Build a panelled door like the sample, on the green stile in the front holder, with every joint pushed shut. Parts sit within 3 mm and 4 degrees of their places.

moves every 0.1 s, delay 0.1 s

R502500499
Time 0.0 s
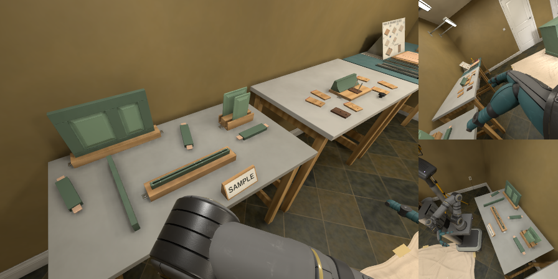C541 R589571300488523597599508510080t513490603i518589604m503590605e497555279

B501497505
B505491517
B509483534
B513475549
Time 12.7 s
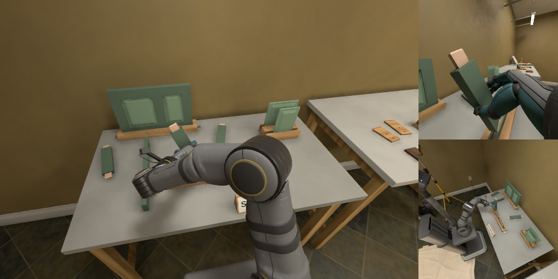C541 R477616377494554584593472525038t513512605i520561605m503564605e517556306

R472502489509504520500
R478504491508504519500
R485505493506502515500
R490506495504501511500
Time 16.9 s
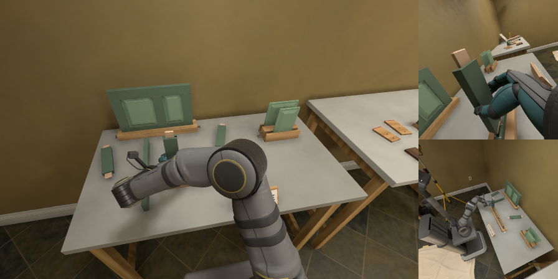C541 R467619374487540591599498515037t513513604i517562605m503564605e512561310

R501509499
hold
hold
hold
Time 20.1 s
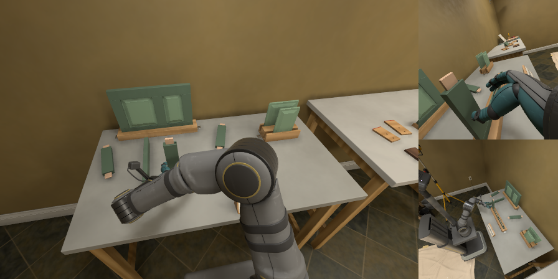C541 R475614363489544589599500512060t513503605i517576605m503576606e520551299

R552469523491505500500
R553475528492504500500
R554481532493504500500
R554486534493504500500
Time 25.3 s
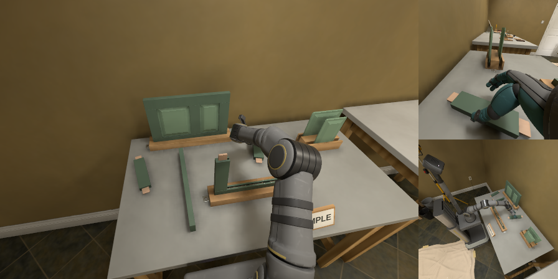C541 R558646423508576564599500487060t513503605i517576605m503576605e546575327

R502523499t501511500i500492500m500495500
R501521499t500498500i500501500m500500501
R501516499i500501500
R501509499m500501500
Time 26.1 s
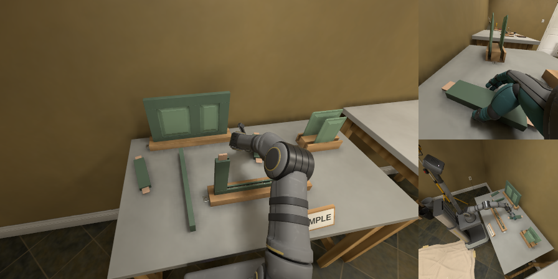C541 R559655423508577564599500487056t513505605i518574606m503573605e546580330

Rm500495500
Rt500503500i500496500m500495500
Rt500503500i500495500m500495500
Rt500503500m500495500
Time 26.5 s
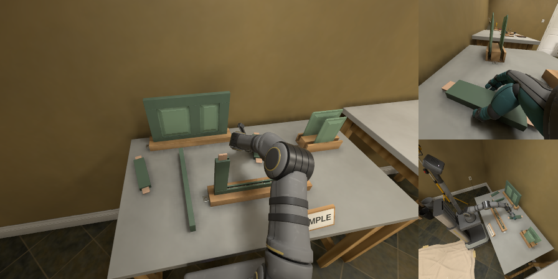C541 R559655423508577564599500487048t513508605i518569606m503568605e546580330

Rt500503500i500495500m500495500
Rt500504500i500495500m500495500
Rt500499500i500494500m500500499
Rt500507499i500495499m500497499
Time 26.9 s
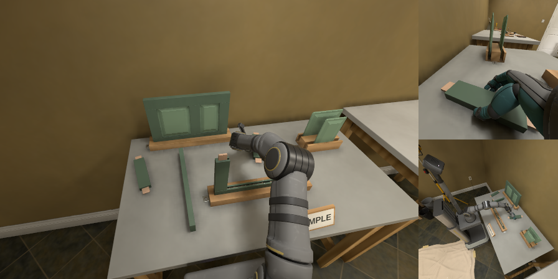C541 R559655423508577564599500487042t513509605i518564606m503564606e546580330

Rt502523496i499487497m500493498
Rt503538488i499479493m500488496
R501499499t504540486i499476492m500487496
R501494499t504541485i500473491m500485495
R501488499
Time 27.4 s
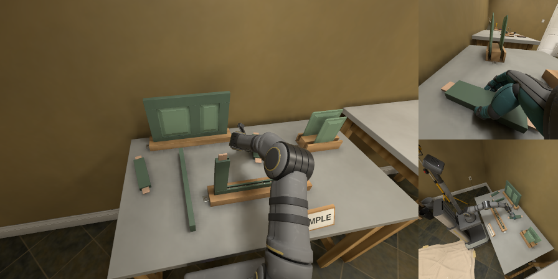C541 R559655423508577564599500487038t513512604i517563605m503562605e546580329

R501480499
R501476499m501485496
R501475499
R501479499i497476491m501483494
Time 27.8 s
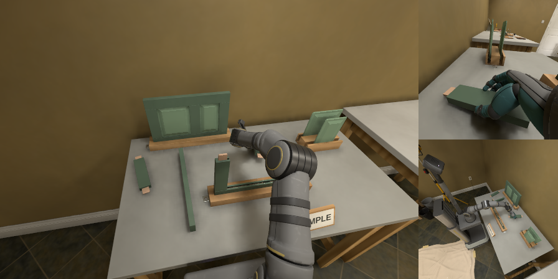C541 R559649423508577564599500487035t512514604i521560605m503563605e546576327

R502486499
hold
hold
hold
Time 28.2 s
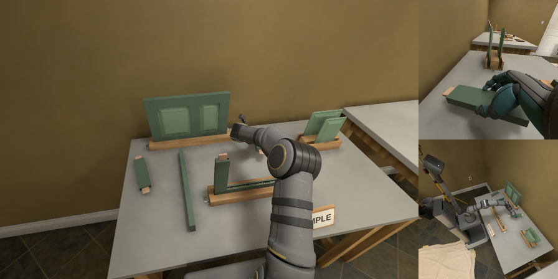C541 R559644423508577564599500487035t512514604i521560605m503563605e546574326

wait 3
R502500499t506538486i496476491m501482494
hold
hold
B496500500
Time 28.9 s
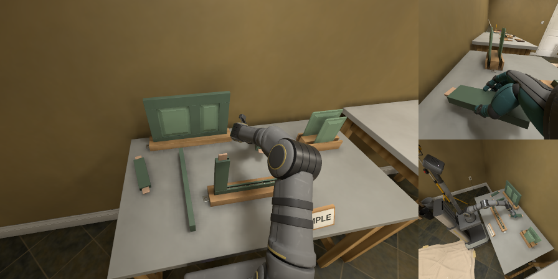C541 R559644423508577564599500487035t514514605i519561605m502562605e546574326

B484500500
R501498498 B472499499
B468499499
B477499499
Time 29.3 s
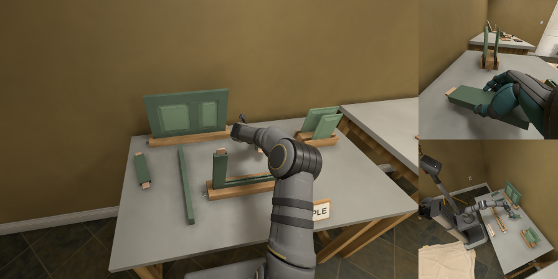C541 R559644423508577564599500487035t515514605i519561605m502562605e546574327

hold
Rt502538486i498475491
hold
hold
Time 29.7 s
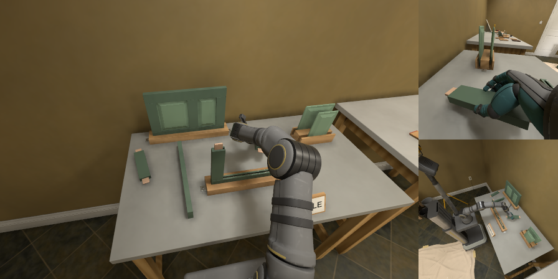C541 R559644423508577564599500487035t514514605i519561605m502562605e546574326

hold
hold
R502497498502501503500
R503494497505503507500
R504492495508505512500
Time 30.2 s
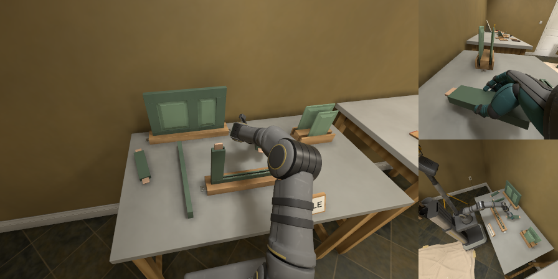C541 R559644423507576564599502487035t514514605i519561605m502562605e547573325

R504492494509506516500
R505492492510507518500
R506492492510507519500t501538486
R507492491510508519500
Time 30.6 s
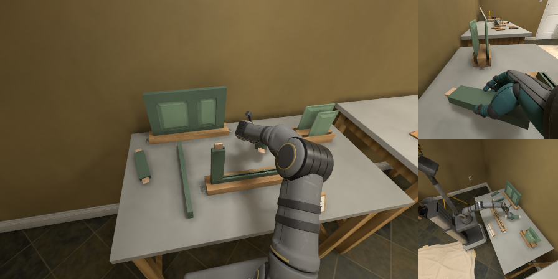C541 R560641422499569573596522480035t514514605i519561605m502562605e551569321

R507492490509508520500m503482493
R507491489508509520500
R508491488508509520500
R508490488507509519500
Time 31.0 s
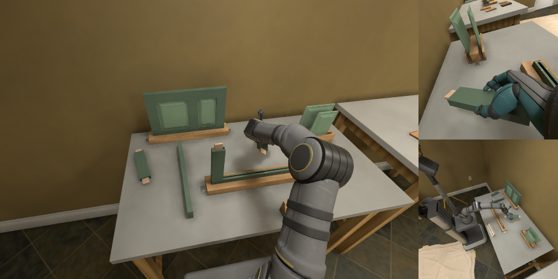C541 R562637419492559580585546475035t511514604i519560605m504563606e555564315

R508490488507509520500
R508490487506510520500
R508490486505510520500t506538486
R509489486504510520500
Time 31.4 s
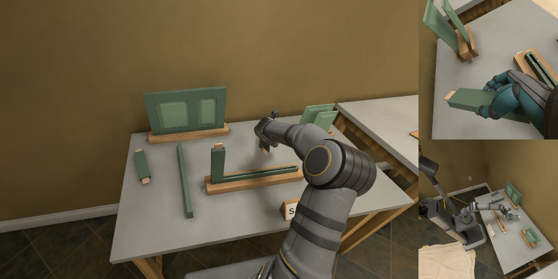C541 R564634415489549586568567471035t510514604i519560605m504563606e558560309

R510490486504510520500
R510490485503511520500
R510490485503511520500
R510489484502511520500
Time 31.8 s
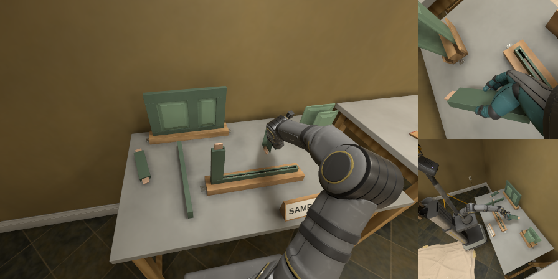C541 R567630410489542590545583467035t511514604i519560605m504563606e563558302

R510489484501510520500t507538486
R509489484500510520500
R509490484500511520500e518504483
R510490484499511520500e523508483
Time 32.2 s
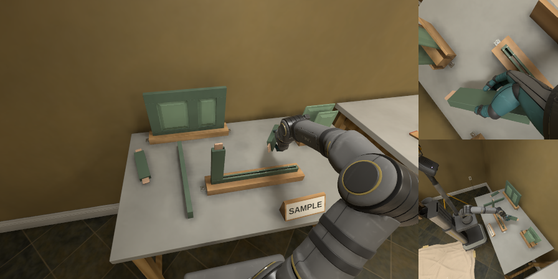C541 R570626405491539592519591464035t513514605i519561605m504563605e568558296

R510490484499511520500e526512482
R510490484498511520500e527515483
R510490484497511520500e527518484
R510490485497511520500e524518486
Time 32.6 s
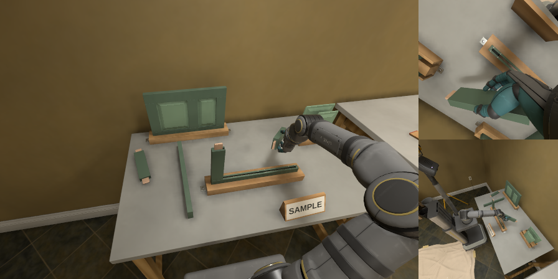C541 R573623399495538592491592461035t514514605i519561605m504562605e578563289

R510490485496511520500e521518487
R510491485495511520500e520520489
R510491485494511519500e520521491
R510492486494511519500e517520493
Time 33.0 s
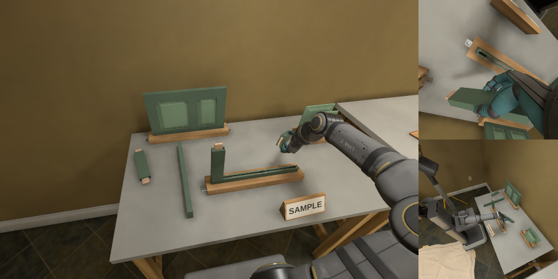C541 R576619394498543590464584460035t514514605i519561605m504562605e585570284

R510493486494511519500e515520494
R509493487493510519500e513519496
R509493487492510519500e512520498
R508494488491510519500e511519501
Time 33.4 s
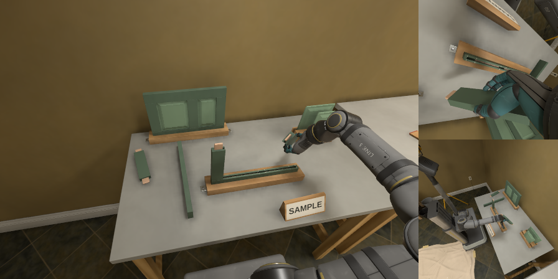C541 R579617389499549587441570460035t514514605i519561605m504562605e590577281

R508495489491510518500e510520502
R508496490490510518500e508519504
R507496490489509518500e507520506
R507497491489509518500e506518508
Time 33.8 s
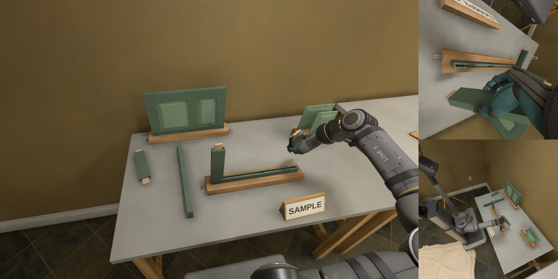C541 R581615385498559581422550462035t515514605i519561605m504562605e594584281

R506498492488509517500e506520510
R506499493488509517500
R506500494487508517500e503517513
R505501495487507516500e502517515
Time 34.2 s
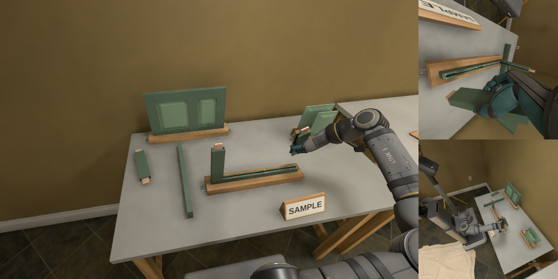C541 R583615382492569572410526465035t515514605i519561605m504562605e596590284

R505502496487507515500e501517514
R504504497489506512500e500514511
R503505497492504509500e500511508
R502504498496502505500t502538486e500507505
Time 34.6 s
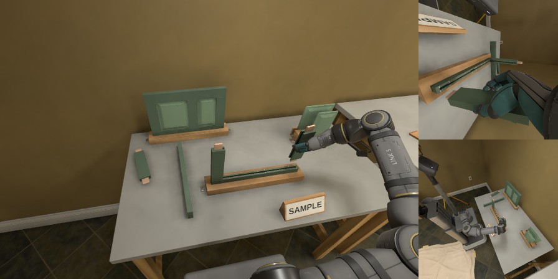C541 R584616381485577562405505471035t515514605i519561605m504562605e596596288

hold
hold
hold
R502501500497501500500
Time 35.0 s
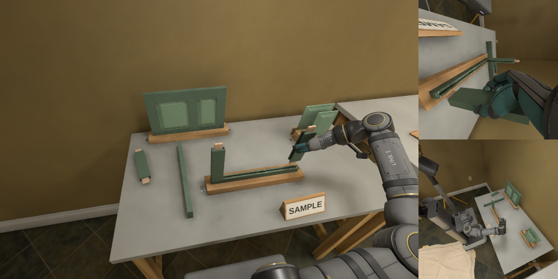C541 R584616380483578560404501472035t514514605i519560605m504562605e596597289

R503502500494502500500
R503503500493502501500
R502503500493502501500
R502503500
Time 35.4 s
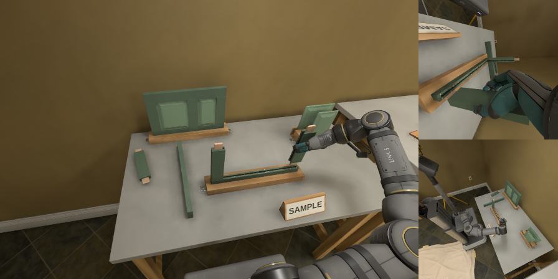C541 R585617380484582554404499474035t514514605i519560605m504562605e595596291

R501504500
R501507499
R501510499
R502508499
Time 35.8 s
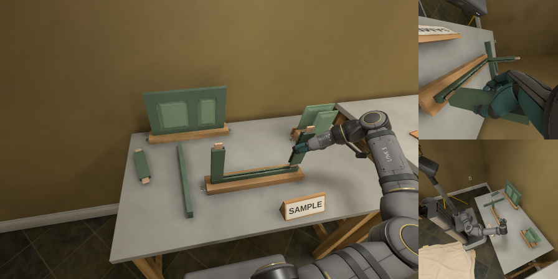C541 R585620380484583553403498474035t514514605i519560605m504562605e595596291

hold
hold
hold
R501505499
R502510499
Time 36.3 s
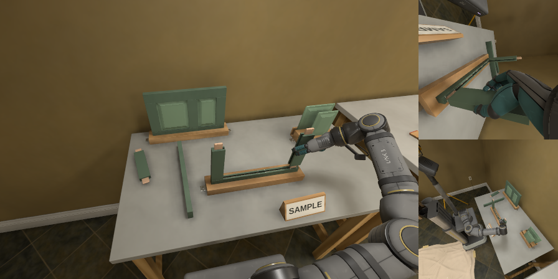C541 R585621380484583553403498474035t514514605i519560605m504562605e595597291

R502514499
R502513499
R502509499
hold
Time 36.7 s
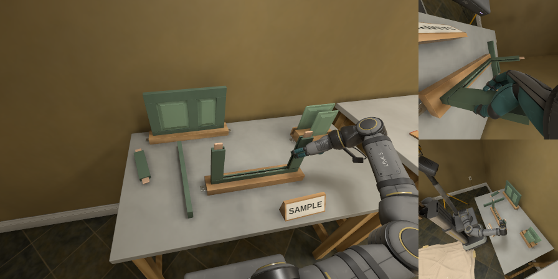C541 R585625380484583553403498474035t514514605i519560605m504562605e596599290

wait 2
Rt502530492i498481494m501486495
Rt500511499i499493499m500495499
Rt500499500i500501500m500501500
Rt500499500i500502500
Rt501499500i500503500m501502500
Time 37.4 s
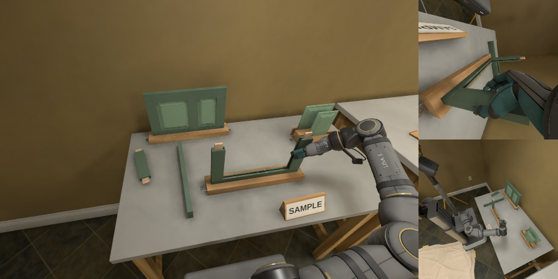C541 R585625380484583553403498474038t513512605i519561605m503564606e596599291

Rt501498500i500504500m501501500
Rt500495499i500507500m501504499
R501500500t499492499i499513499m500510499
Rt499494500i499511500
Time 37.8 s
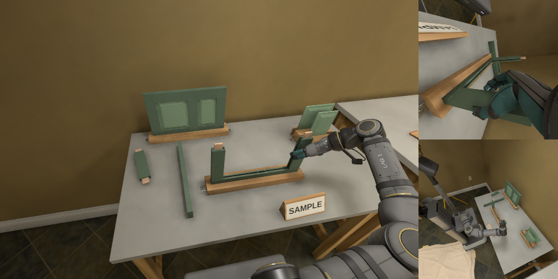C541 R585626380484583553403498474046t514508604i519567605m504568605e596599290

Rt499497500i499505500m499505500
R502499498m499500500
R503492494t500501500
R504484489
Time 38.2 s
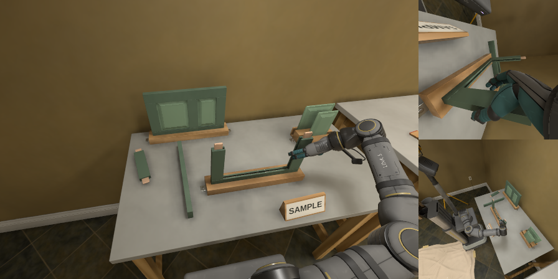C541 R585625380484583553403498474058t513504604i518574605m503574605e596599290

R505479486
R504480487
R504487491
hold
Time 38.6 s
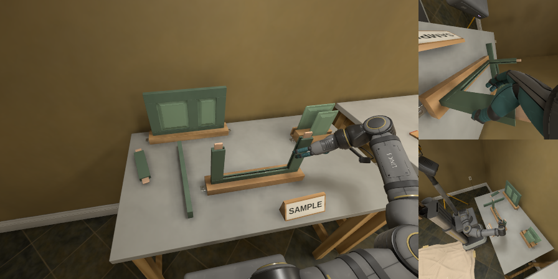C541 R586619376484583553403498475057t513505604i518574605m503574605e596596287

hold
hold
B499501500
B494507500
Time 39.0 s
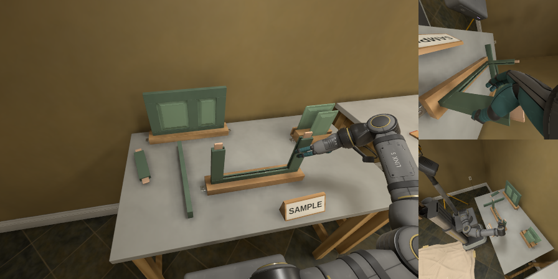C541 R587618375484583553403498474057t513505604i518574605m503574605e596596287

B485519501
B476531502
B470538502
B471537502
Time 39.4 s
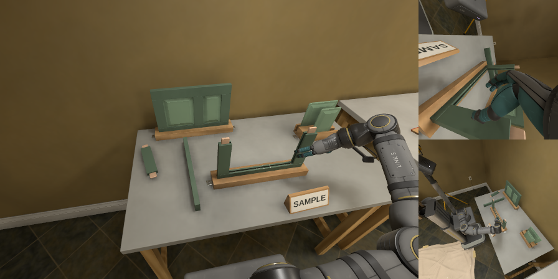C541 R586618375484583553403498474057t513505604i518574605m503574605e596595286

B476530502
B486517501
R502501501
hold
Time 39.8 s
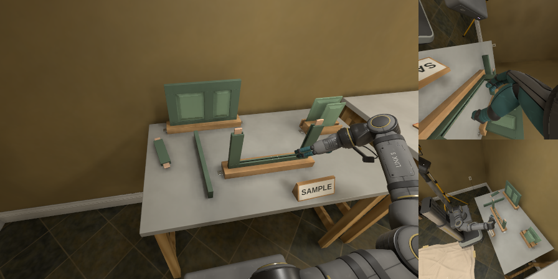C541 R587618376484583553403498475057t513505604i518574605m503574605e597596288

hold
hold
hold
hold
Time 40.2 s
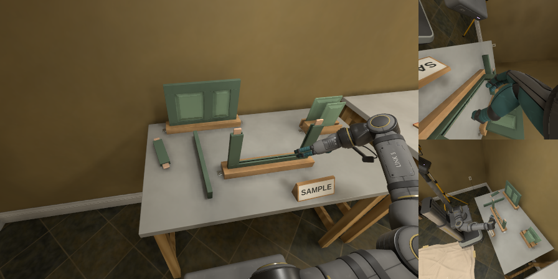C541 R586618376484583553403498474057t513505604i518574605m503574605e596595287

R498489495t500498500i500502500m500502500
R492478492t500497500
R478467493501499500500m500502500e498489495
R464463497502498500500e498492502
R452464504502497501500e496492507
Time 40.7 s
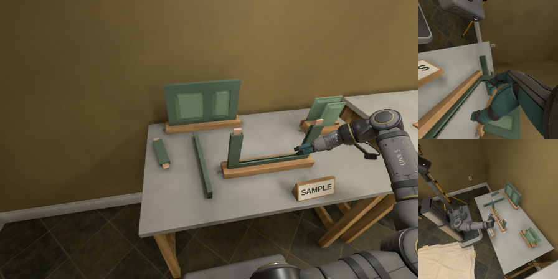C541 R582610374484583554403498474061t513502604i518576605m503576605e596592285

R445468508502497501500e496497515
R441474511e494496519
R439479513502498501500
R438484514502498501500
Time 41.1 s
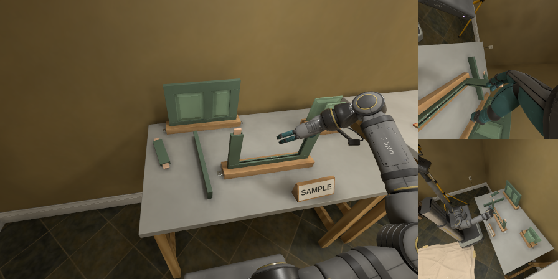C541 R562599377482582554404499471061t513502604i518576605m503576605e594591290

R438488515502498501500
R438492516501498501500
R437496517501498501500
R437499518502498501500
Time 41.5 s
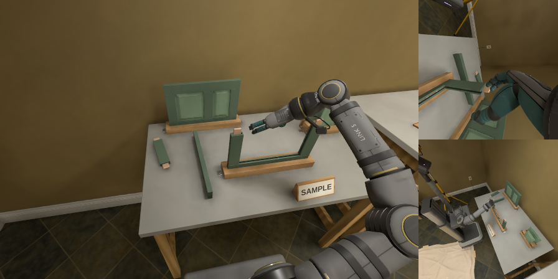C541 R539595383481581555405499469061t513502604i518576605m503576605e589586299

R437502518
R438506518502499501500
R438509518502499501500
R439512518502498501500
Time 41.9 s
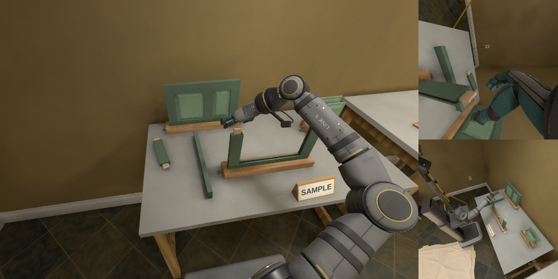C541 R516596390479580556406499467061t513502604i518576605m503576605e582583309

R439515519
R440517519502499500500
R440520519502499500500
R442523518502499500500
